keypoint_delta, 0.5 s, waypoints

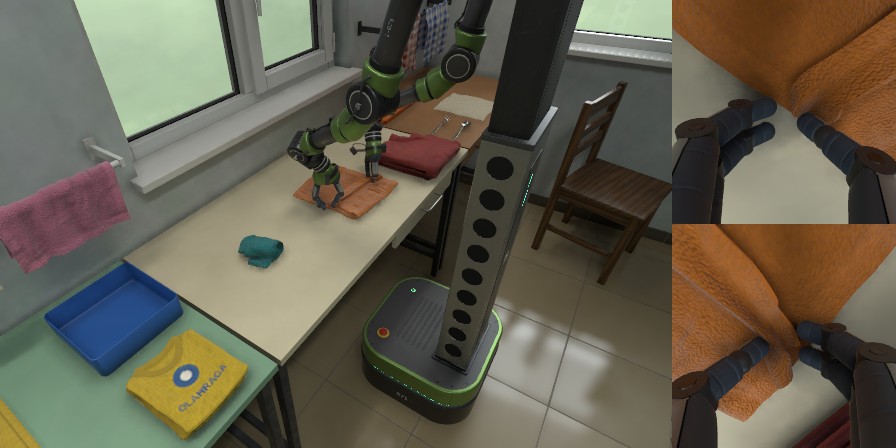R 115 808 1308, -1 100 5, -14 -5 99, 23, tips 0 -21 145, 12 19 147, -12 19 147. L -50 807 1132, 0 100 0, 99 0 11, 17, tips 0 19 146, 12 -14 147, -12 -14 147. Base. Camera 979, -2 62 78, 100 3 0

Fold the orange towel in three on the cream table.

R498500506502501484498499516t500489500i500505500m500506500 L496500500509500501491500499t500505499i500496500m500495500 B500500500
